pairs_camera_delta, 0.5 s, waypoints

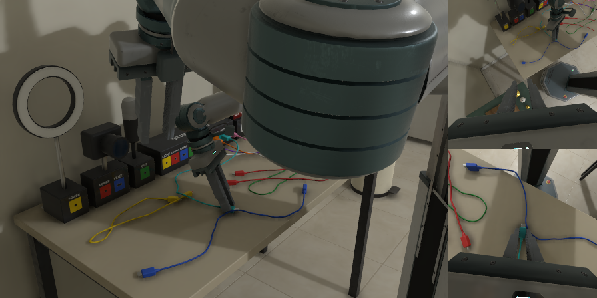R 9 150 1238, 36 90 25, -34 38 -86, 18. L -105 -28 706, -15 73 66, 89 -19 41, 28. Base. Camera 1425, 0 -91 -41

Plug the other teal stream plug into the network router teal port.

R: position x=-30 y=-24 z=+1 rotation rx=+0.1 ry=+2.8 rz=+1.1 grip=-18 | L: position x=+0 y=+0 z=+0 | base forward=+0 left=+0 turn_left=+0.0
